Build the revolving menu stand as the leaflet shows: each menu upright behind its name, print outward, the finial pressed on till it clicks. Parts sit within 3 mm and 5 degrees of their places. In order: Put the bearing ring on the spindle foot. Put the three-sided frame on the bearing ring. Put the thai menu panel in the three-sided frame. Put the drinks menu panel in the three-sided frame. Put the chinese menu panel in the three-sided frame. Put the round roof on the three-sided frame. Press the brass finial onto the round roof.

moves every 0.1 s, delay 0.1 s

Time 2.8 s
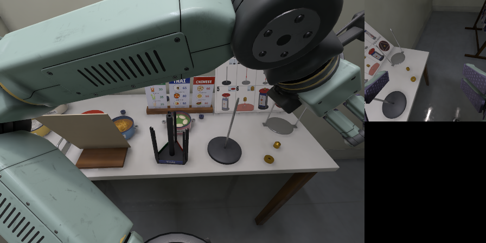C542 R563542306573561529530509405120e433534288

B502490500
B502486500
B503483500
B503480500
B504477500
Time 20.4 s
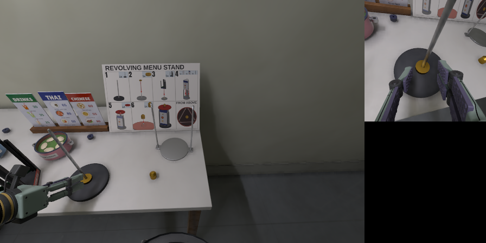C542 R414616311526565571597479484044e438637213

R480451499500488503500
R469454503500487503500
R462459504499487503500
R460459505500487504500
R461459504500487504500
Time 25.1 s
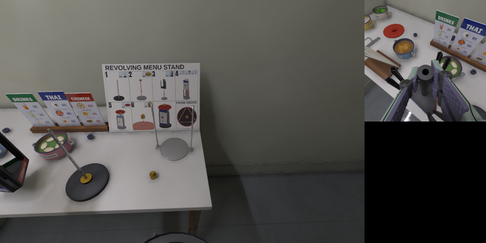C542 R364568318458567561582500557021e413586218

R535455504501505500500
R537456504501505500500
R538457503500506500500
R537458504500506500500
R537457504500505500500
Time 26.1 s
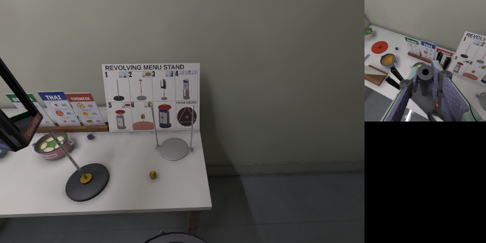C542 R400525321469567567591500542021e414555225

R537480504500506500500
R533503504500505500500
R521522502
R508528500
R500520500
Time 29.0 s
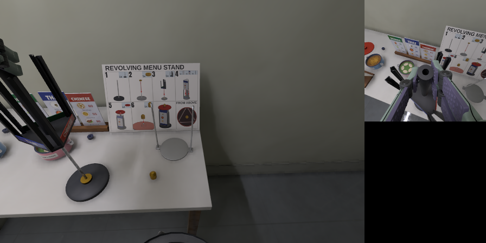C542 R417529323475567570594500534021e414556223

hold
hold
R501499500
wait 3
R500508499
R500518499
R499531500
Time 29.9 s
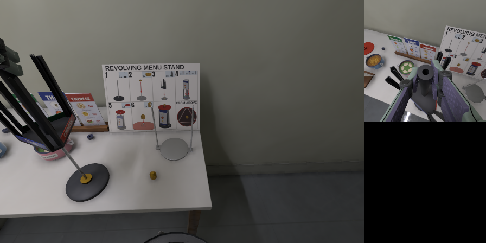C542 R418530323475567570594500534021e414556223

R500541500
R500547500
R500547499
R500547499
R500547500
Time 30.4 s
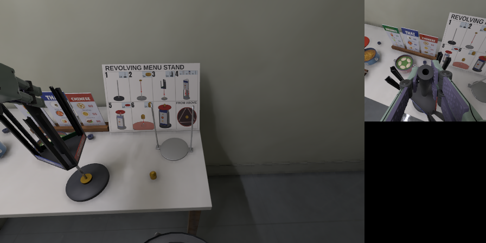C542 R418551323475567570594500534021e413572218

R500548500e504539492
R501546500e505540494
R501548500e508540492
R501544500
R501531500
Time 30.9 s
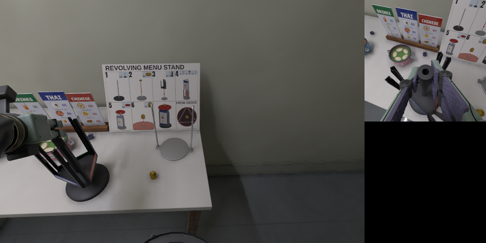C542 R417578323475566570594500534021e417597212

R501517500
R501506500
hold
hold
hold
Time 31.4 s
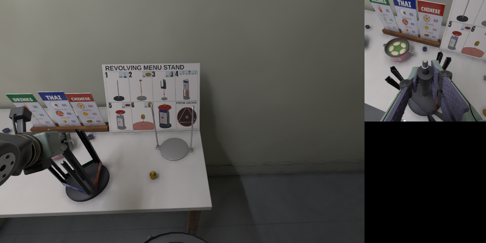C542 R417585323475567570594499534021e418601211

R501500501499500500519
hold
hold
R500499500
hold
hold
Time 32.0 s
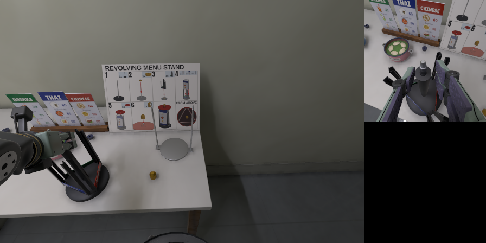C542 R418585323475567570594500534040e418600211

hold
hold
R501489495
R503478491
R504466486
R505460484500500500486
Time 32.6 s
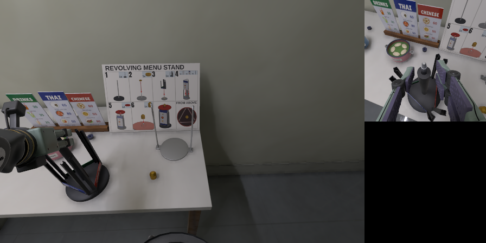C542 R419577320475567570594500534040e417594210

R504454485500498500500
R503452488500496500500
R501448494500490500500
R497449502501485500500
R489461517501482501500
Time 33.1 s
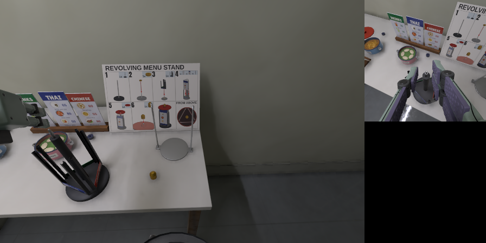C542 R420554315468567567590500543026e416577211

R481477531500481501500
R475494542500482500500
R471503547501483501500
R470509548501483501500
R470509548501483501500
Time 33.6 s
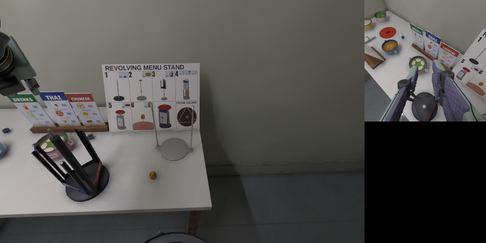C542 R409546333449567554572500569026e415553225

R470509549501483501500
R470509548501484501500
R470510549501483501500
R471510548500483502500
R471510549500483502500
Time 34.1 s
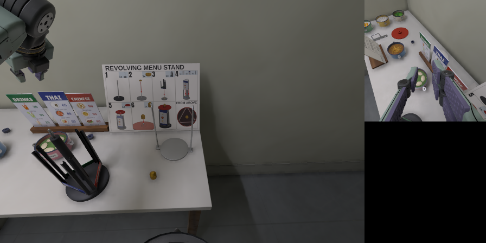C542 R392551361433567533545500589026e417542257

R471510549501484501500
R471512547501484501500
R472517545501483502500
R477528538500482502500
R482538530500481502500
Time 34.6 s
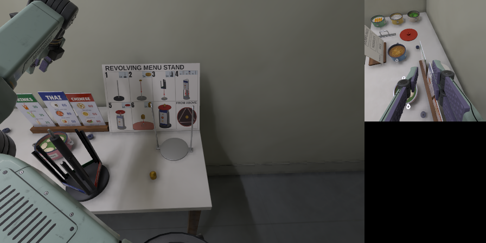C542 R379557382426566514518500598026e425542284

R490540516500485502500
R496536507500489502500
R498523501500494501500
hold
R500502500
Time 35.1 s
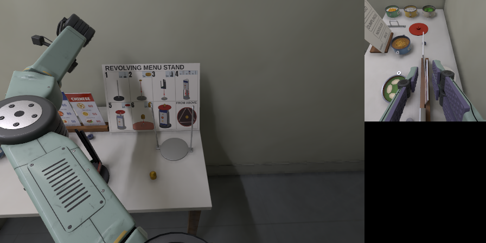C542 R375572388424565498497500600026e433551302

R500501500500500500500
hold
Re501497500
Re504489499
Re505485498
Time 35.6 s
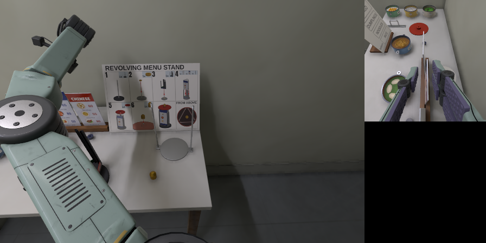C542 R375572388424565498497500600026e434549302

Re507482498
hold
hold
hold
hold
R496510500
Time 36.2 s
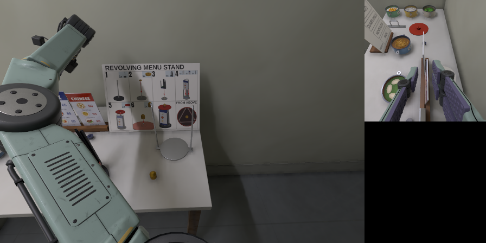C542 R375572388424565498497500600026e436545301

R493520500
R491526500
R492525500
R493522500
R494517500
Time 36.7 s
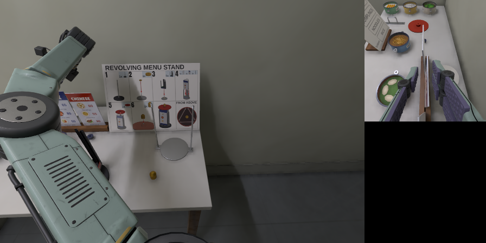C542 R372583388424565498497500600026e433550301

R495513500
R497508500
R499504500
hold
hold
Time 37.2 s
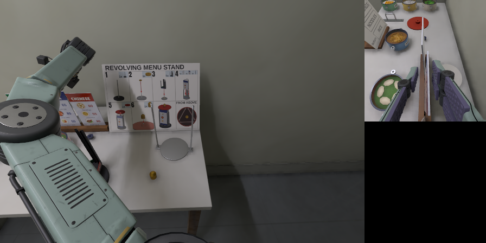C542 R370587388424565498497500600026e432552301

R500500500500499500474
hold
R500500500500500500500
hold
hold
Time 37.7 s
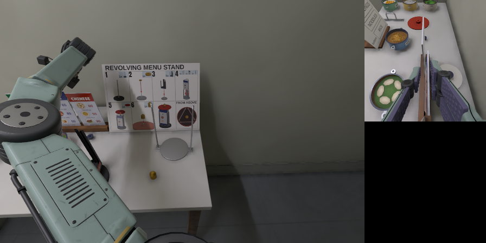C542 R370588388424565497497500600013e432552301

hold
hold
hold
hold
hold
R500491500
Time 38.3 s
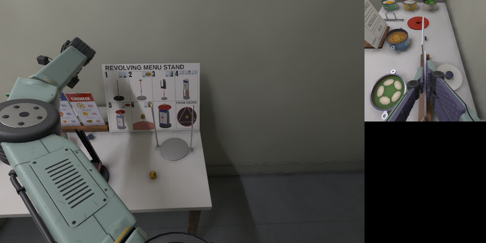C542 R370588388424565498497500600002e432552301

R500482500
R501472499
R502467498
R505458495500501500500
R509452491500502500500
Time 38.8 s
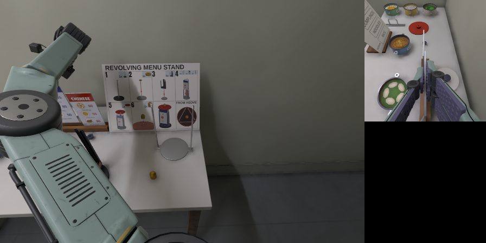C542 R371573387424565498497500600002e435546301

R511448487500503500500e501477486
R513447486500504500500e499482486
R512447486500503500500e501485488
R513448486500503500500e504483491
R512447486500503500500e506483493
